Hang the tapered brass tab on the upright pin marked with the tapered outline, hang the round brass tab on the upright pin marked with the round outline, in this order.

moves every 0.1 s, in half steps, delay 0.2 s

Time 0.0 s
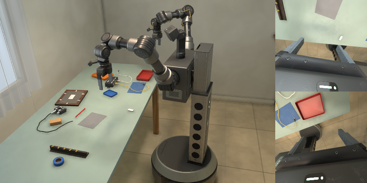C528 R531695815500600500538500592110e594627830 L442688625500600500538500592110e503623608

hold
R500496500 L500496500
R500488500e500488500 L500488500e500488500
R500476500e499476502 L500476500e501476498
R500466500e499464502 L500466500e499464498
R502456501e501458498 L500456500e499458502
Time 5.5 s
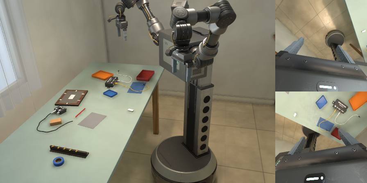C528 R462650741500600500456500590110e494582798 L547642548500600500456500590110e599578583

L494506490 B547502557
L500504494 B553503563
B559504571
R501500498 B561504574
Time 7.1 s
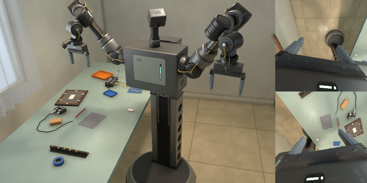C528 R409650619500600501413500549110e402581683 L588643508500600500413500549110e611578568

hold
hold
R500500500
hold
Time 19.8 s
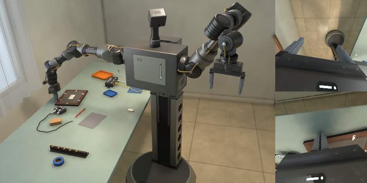C528 R325762717500600500515500599003e379659719 L588642509500600500413500549110e611578568

hold
hold
hold
hold
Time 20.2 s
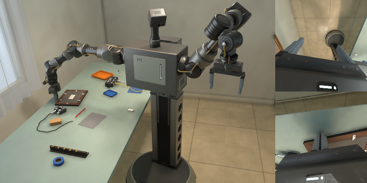C528 R326762716500600500515500599003e379659719 L588642509500600500413500549110e611578568

hold
R500498500
R500496500
R500494500
R500492500
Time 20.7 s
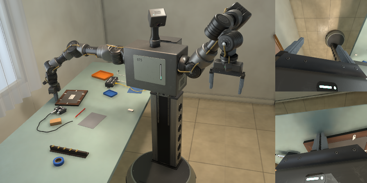C528 R326762716500600500515500599003e379659719 L588642509500600500413500549110e611578568

R500490500
R500490500
R500494500
hold
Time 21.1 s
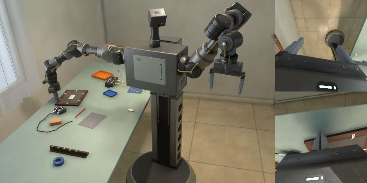C528 R326760716500600500515500599003e379658720 L588642509500600500413500549110e611578568

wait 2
R502498501500498500500
R502498499500494500500
R505498495500490500500
R509498490500482500500
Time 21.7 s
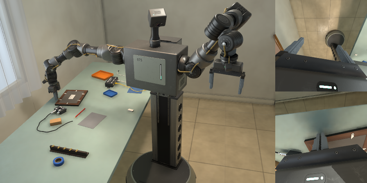C528 R326759716500600500514500599003e379658720 L588642509500600500413500549110e611578568

R517498484500470500500
R523498477500456500500
R529496469498444499500
R537496465500434500500
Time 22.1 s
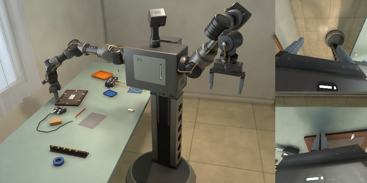C528 R328759714500600500500500600003e380657722 L588642509500600500413500549110e611578568

R540494461500426500500
R541494457500422500500
R543496458500420500500
R543496458498420499500e507494510
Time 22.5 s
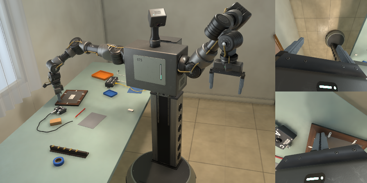C528 R335758706500600500454500589003e383655726 L588642509500600500413500549110e611578568

R539496463499426498500e506496510
R534498466501434498500e501500504
R529502471500446500500
R523504475500458500500
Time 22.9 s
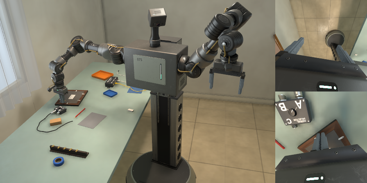C528 R344757698500600500412500548003e385653728 L588642509500600500413500549110e611578568

R516508486500472500500
R508510492500484500500
R503508497
R501506498498498499500
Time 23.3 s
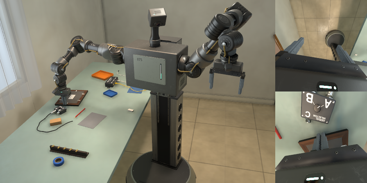C528 R349758693500600500401500517003e384653728 L588642509500600500413500549110e611578568

hold
hold
hold
hold
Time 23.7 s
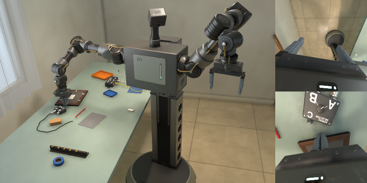C528 R350759692500600499401500514003e384653727 L588642509500600500413500549110e611578568

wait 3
R499502502
R501504502502500501500
R501504502
R500504500
R500504500
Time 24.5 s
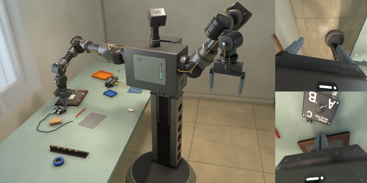C528 R350760692500600500401500514003e384653727 L588642509500600500413500549110e611578568

hold
R500502500
R500502500
R500504500
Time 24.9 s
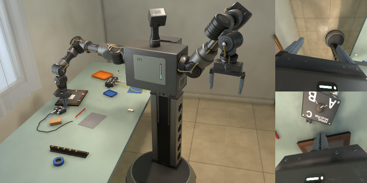C528 R350761692500600500401500514003e384653727 L588642509500600500413500549110e611578568

hold
R500502500
hold
hold
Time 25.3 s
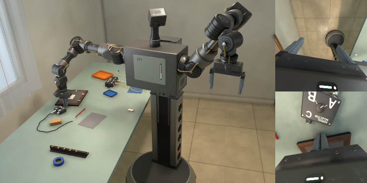C528 R349761692500600500401500514003e383654727 L588642509500600500413500549110e611578568

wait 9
R501502498
hold
hold
hold
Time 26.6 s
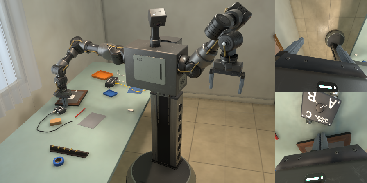C528 R349761692500600500401500514003e383654726 L588642509500600500413500549110e611578568

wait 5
R500500500500500500515
hold
hold
hold
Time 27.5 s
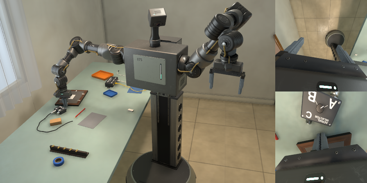C528 R349762692500600500401500514004e383654726 L588642509500600500413500549110e611578568

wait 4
R500498500
R500494500
R501484496
R502474492
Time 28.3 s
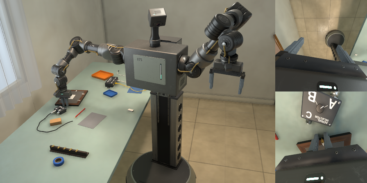C528 R349761692500600500401500514018e383654726 L588642509500600500413500549110e611578568

R503460480
R505450466500502500500
R510446443500504500500
R512448420
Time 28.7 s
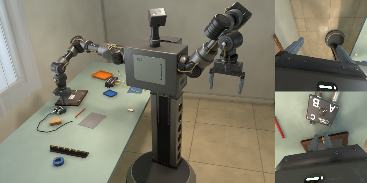C528 R350755689500600500401500514018e384653728 L588642509500600500413500549110e611578568

R513458400501504498500
R517474386501506498500
R519486372500506500500
R520496369500506500500
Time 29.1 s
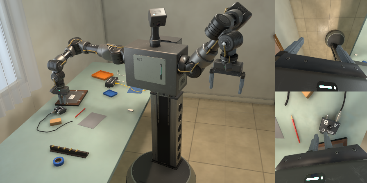C528 R353744671500600500402500517018e381654722 L588642509500600500413500549110e611578568

R521498365500506500500
R520500367500506500500
R520500367500506500500e469504379
R521500365e477484373
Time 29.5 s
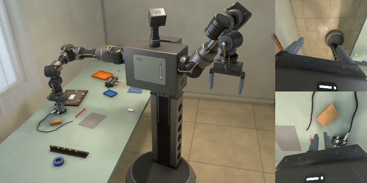C528 R357743643500600500402500522018e371659702 L588642509500600500413500549110e611578568

R520498369500504500500e486470370
R522500369500506500500e496462364 Le501498498
R520498367500506500500e508458361
R519498366500506500500e520476362
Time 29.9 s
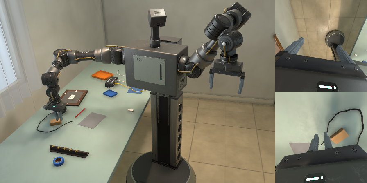C528 R361744618500600500403500525018e365658674 L588642509500600500413500549110e611578568

R520498369498506499500e529496373
R521502371498506499500e539494374
R519502379499506502500e549492377
R517502386499504502500e555498384
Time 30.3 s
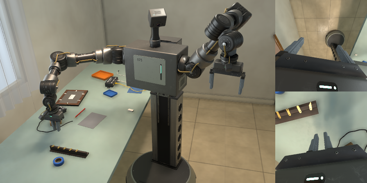C528 R365743588500600500404500529018e369652644 L588642509500600500413500549110e611578568

R516508405499504502500
R512512427
R508516450498502499500
R504516472
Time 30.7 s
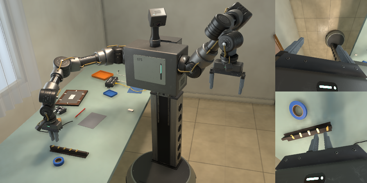C528 R369745562500600501406500533018e381652619 L588642509500600500413500549110e612578568

R499514487
R499508496
R500504500
hold
